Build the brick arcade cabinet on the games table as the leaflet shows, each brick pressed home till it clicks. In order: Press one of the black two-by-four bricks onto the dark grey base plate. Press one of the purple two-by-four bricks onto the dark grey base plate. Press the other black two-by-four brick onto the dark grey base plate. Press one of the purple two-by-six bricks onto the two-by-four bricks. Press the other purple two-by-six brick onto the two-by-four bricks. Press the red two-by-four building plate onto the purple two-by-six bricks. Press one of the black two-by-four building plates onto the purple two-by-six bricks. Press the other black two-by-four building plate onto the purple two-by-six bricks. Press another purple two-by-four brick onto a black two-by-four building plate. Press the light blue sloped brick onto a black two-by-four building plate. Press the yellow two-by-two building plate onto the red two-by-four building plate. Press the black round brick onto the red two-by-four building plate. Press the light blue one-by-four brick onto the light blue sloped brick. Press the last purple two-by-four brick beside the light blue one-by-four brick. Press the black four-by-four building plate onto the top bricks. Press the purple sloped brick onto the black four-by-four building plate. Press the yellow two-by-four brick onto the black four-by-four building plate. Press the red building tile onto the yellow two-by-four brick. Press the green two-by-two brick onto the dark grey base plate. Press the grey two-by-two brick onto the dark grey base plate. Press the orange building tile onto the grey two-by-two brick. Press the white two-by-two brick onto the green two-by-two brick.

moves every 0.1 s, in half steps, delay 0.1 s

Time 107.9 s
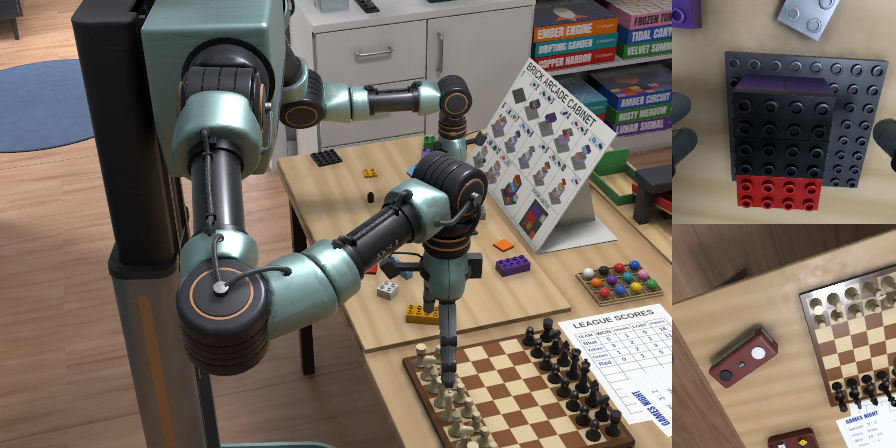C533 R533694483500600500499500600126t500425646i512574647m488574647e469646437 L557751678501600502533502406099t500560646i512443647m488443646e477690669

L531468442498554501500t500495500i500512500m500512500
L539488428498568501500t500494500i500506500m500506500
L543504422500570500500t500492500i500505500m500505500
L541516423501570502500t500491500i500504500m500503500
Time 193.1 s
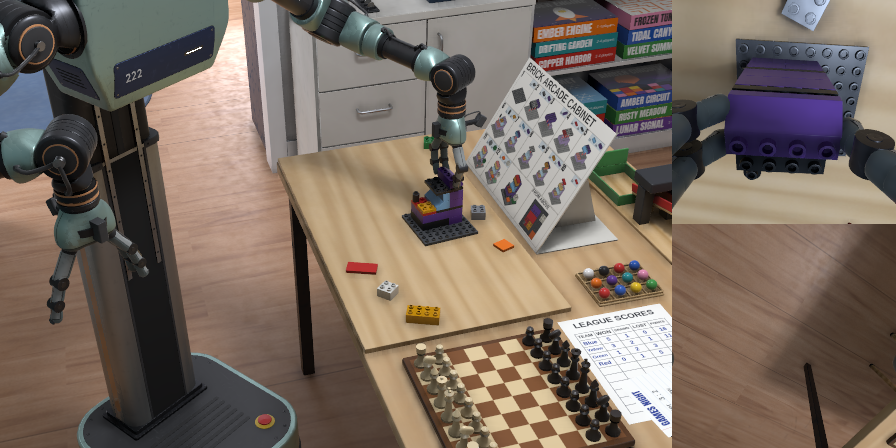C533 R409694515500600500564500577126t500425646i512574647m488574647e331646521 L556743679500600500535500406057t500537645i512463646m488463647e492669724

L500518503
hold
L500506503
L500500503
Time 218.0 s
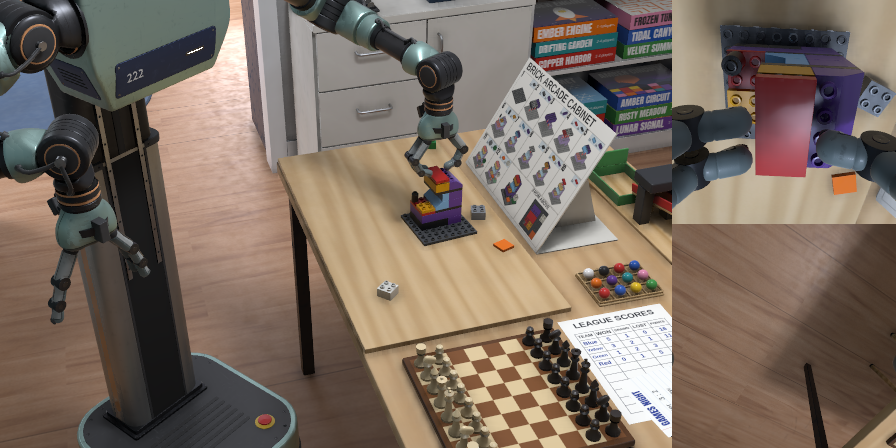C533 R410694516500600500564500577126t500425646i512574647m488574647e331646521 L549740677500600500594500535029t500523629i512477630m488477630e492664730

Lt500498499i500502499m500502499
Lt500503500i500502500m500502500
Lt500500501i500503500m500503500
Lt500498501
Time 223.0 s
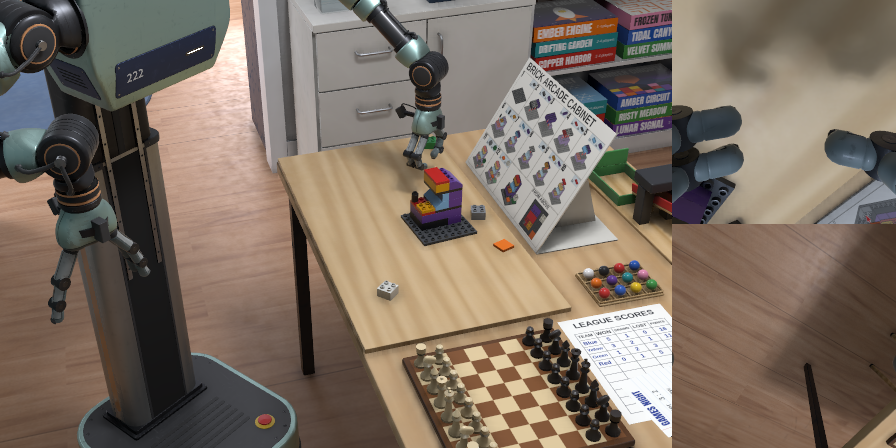C533 R410694516500600500564500577126t500425646i512574647m488574647e331646521 L547756717500600500561500579042t500530630i512471631m488471631e492644740

hold
hold
B500504500
B501516501
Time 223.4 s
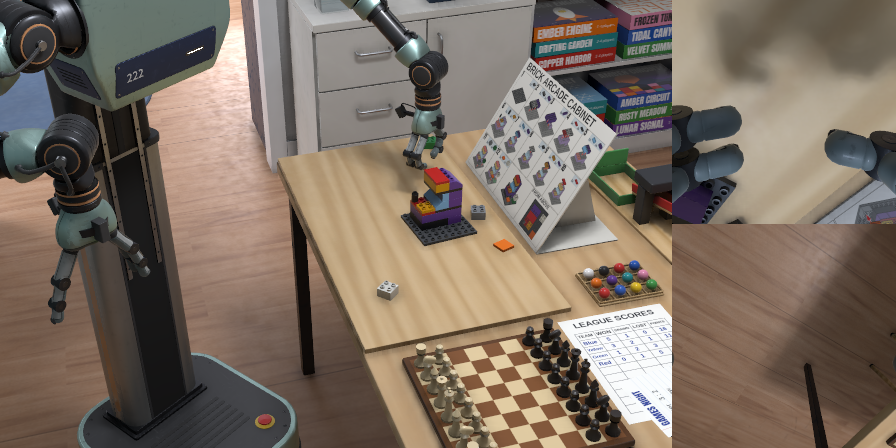C533 R410694516500600500564500577126t500425646i512574647m488574647e332646521 L547756717500600500561500579042t500530630i512471631m488471631e493644740

B501529503
B501534503
B501528503
hold
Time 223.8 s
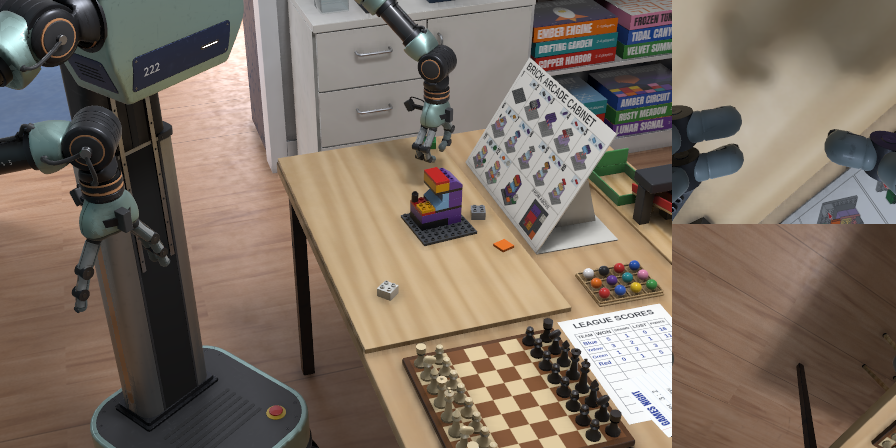C533 R420693526500600500563500578126t500425646i512574647m488574647e340646530 L555757728500600500560500580042t500530630i512471631m488471631e500644750

hold
hold
L491488492
hold
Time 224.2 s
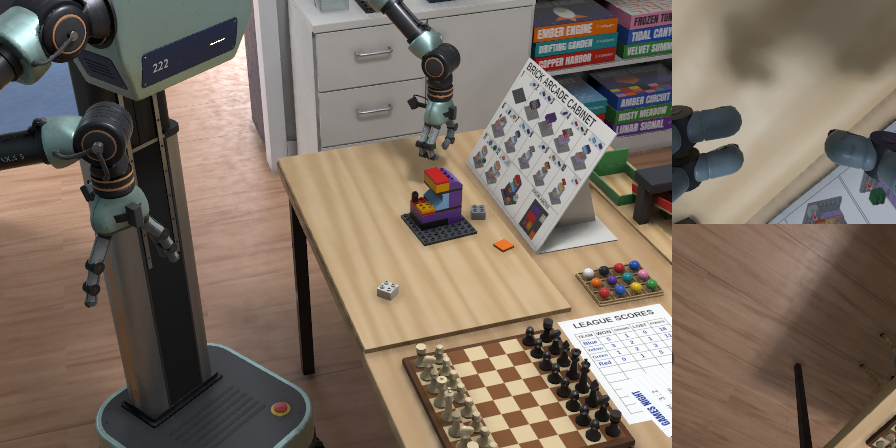C533 R418694524500600501563499577126t500425646i512574647m488574647e341646530 L554755727501600501561499580042t500530630i512471631m488471631e500644750

hold
hold
hold
hold
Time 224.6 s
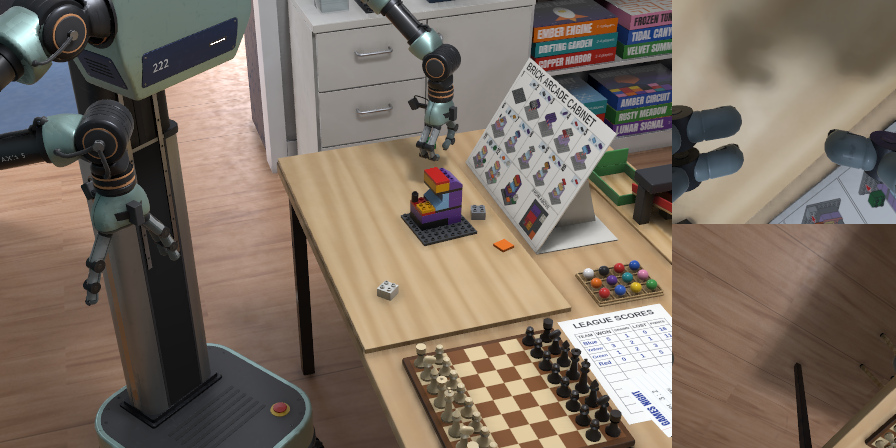C533 R420693526500600500563500578126t500425646i512574647m488574647e341646530 L555757728500600500560500580042t500530630i512471631m488471631e500644750

hold
L497498512500494500500
L498504530500488500500
L498506548500482500500
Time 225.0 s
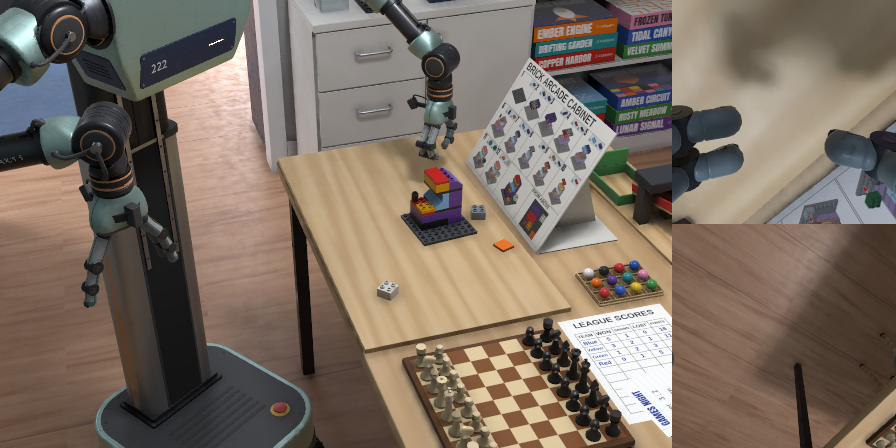C533 R419694525500600500563500578126t500425646i512574647m488574647e341646530 L555757730500600500557500582042t500530630i512471631m488471631e500644751

L496508562500476500500
L494508576500470500500
L494510582500466500500
L493512585500466500500
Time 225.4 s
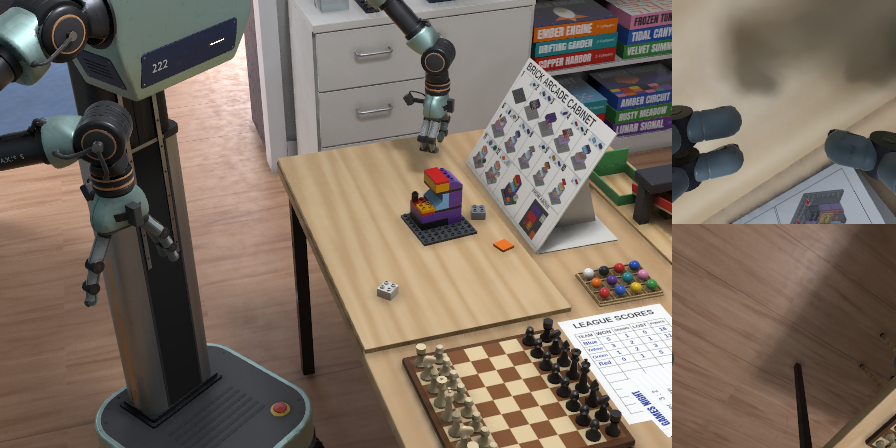C533 R419694525500600500563500578126t500425646i512574647m488574647e341646530 L554759745500600500539500592042t500530630i512471631m488471631e499643751

L493512585500466500500
L495510581502468499500
L496508572502472499500
L495508558500476500500
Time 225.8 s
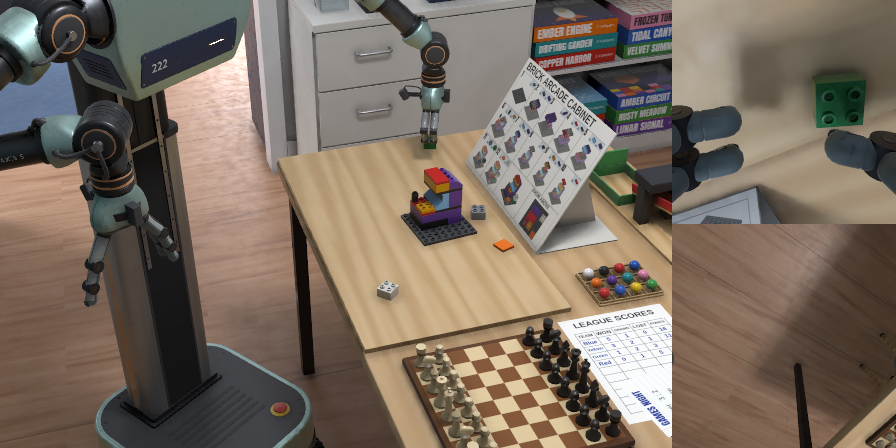C533 R419694525500600500563500578126t500425646i512574647m488574647e341646530 L553761762500600500517500599042t500530630i512471631m488471631e496648751

L495506542500482500500
L498502522
L498498507502498499500
hold
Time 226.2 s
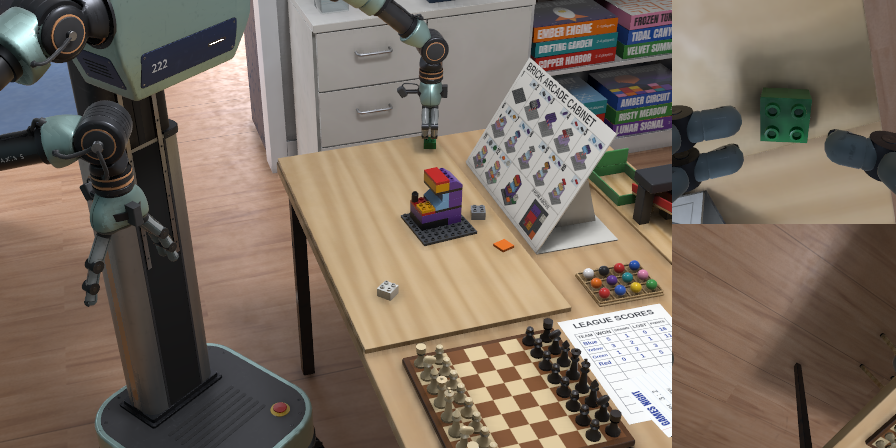C533 R419694525500600500563500578126t500425646i512574647m488574647e341646530 L553762768500600500509500600042t500530630i512471631m488471631e495652750

hold
L501518502
L501536502
L500540500
